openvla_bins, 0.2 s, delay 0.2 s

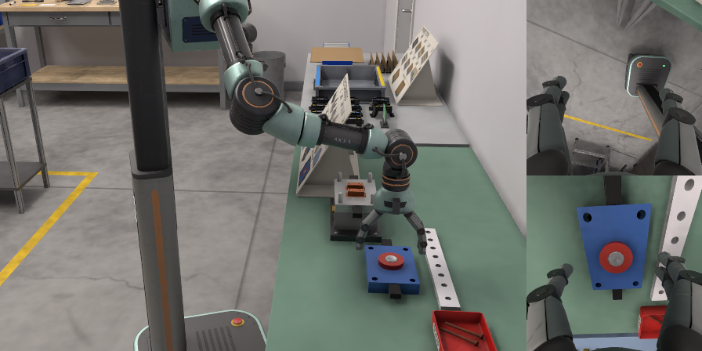R 290 158 1380, 2 92 40, 100 2 -9, 120, tips 0 -69 145, 12 68 146, -12 68 146. L -62 -264 2156, 1 92 40, 24 39 -89, 126, tips 0 75 145, 12 -74 147, -12 -74 147. Base. Camera 783, -2 -91 -40

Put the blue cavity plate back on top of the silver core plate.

128 132 130 128 128 128 243 128 128 128 128 128 128 128 128 128 128 128 128 128 128 128 255 128 128 128 128 128 128 128 128 128 128 128 128
